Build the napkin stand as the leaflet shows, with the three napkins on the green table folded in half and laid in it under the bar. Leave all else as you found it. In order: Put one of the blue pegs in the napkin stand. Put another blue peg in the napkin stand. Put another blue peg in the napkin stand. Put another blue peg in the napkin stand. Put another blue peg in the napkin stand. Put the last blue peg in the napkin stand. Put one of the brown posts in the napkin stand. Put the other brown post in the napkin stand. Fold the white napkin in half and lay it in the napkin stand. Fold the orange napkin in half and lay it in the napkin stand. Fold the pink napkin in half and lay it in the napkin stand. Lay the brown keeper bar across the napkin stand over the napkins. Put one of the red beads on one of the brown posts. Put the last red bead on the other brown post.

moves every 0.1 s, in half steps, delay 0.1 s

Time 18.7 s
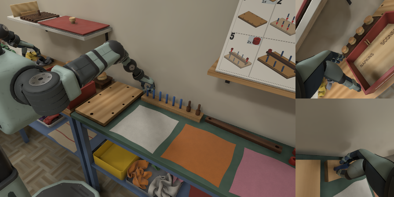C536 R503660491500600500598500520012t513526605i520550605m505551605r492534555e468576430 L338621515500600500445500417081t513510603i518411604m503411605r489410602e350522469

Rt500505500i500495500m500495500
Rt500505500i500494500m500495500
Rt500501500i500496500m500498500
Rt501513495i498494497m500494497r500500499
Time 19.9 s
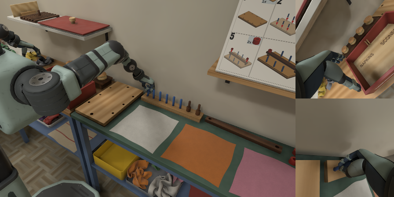C536 R503660491501600500598499520000t512536602i520542604m504549606r492534550e468576430 L338621515500600500445500417081t513510603i518411604m503411605r489410602e350522469

Rt502511496i498495498m500490496r500500499
Rt500499500i500501500m500499500r500500501
Rm500501500
Rt500500499i500502500
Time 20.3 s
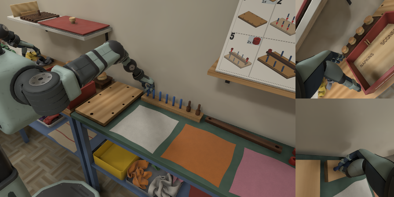C536 R503660491500600500598500520001t512534603i520543604m504551607r492534550e468576430 L338621515500600500445500417081t513510603i518411604m503411605r489410602e350522469

Rt500499500m500500499
Rt500498500i500503500m500501499
Rt501493500i501509500m501504498r500500501
Rt501490501i501515501m501506498r500500503
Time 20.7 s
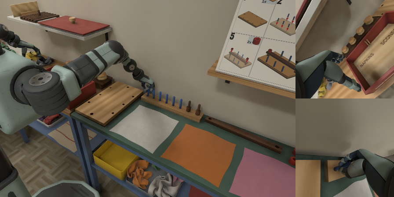C536 R502660491500600500598500520005t512531603i520545604m504555606r492534551e468576430 L338621515500600500445500417081t513510603i518411604m503411605r489410602e350522469

Ri500515501m502505498r500500503
Ri499507501m501501500r500500503
Rt500497501i499501500
hold
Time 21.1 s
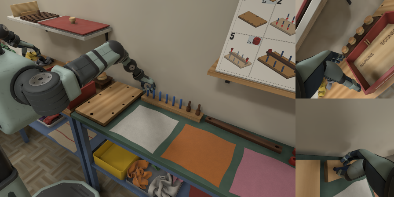C536 R503660491500600500598500520022t512523604i520558605m506558605r492534555e468576430 L338621515500600500445500417081t513510603i518411604m503411605r489410602e350522469

Ri500498500r500500501
hold
hold
Rt500503500m500497500
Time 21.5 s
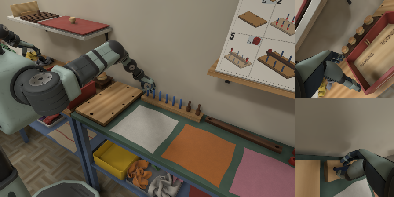C536 R503660491500600500598500520022t512522604i520556605m505557605r492534555e468576430 L338621515500600500445500417081t513510603i518411604m503411605r489410602e350522469

Rt500505500i500496500m500495500
Rm500495500
Rt500504500i500496500m500495500
Rt500504500i500496500m500495500
Rt500504500i500496500m500494500
